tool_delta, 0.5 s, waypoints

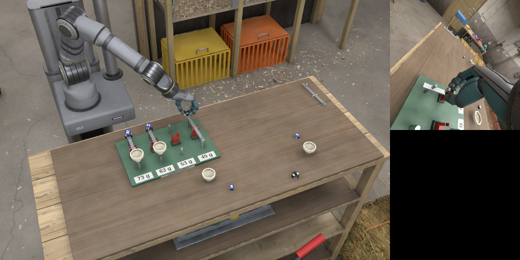R -35 1028 1097, 2 100 -2, 100 -2 3, 15, tips 14 24 104, 20 52 106, 6 53 105. Base. Camera 1160, 0 72 70, 100 1 0

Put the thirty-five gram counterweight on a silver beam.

R529508518500501493485t500513496i499492498m500494498 B500499500
